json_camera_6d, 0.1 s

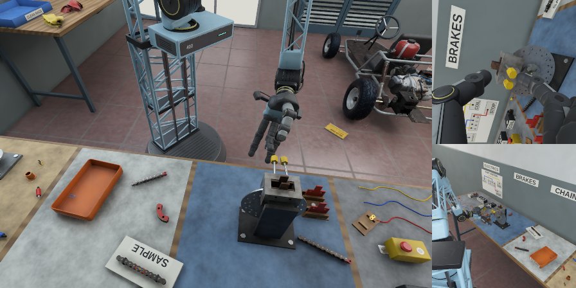R 171 -10 625, -30 78 -54, -23 49 84, 40, tips 0 -33 176, 30 124 157, 0 31 178, -30 124 157. Camera 676, 3 -67 -74
{"arm": {"position": [0.171, -0.010, 0.625], "rotation": [-0.926, -0.375, -0.032, -0.229, 0.494, 0.839], "gripper": 0.040, "thumb": [0.000, -0.033, 0.176], "index": [0.030, 0.124, 0.157], "middle": [0.000, 0.031, 0.178], "ring": [-0.030, 0.124, 0.157]}}

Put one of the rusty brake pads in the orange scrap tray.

{"arm": {"position": [0.176, -0.020, 0.607], "rotation": [-0.916, -0.376, 0.140, -0.039, 0.431, 0.901], "gripper": 0.040, "thumb": [0.000, -0.034, 0.176], "index": [0.030, 0.124, 0.158], "middle": [0.000, 0.031, 0.178], "ring": [-0.030, 0.124, 0.158]}}
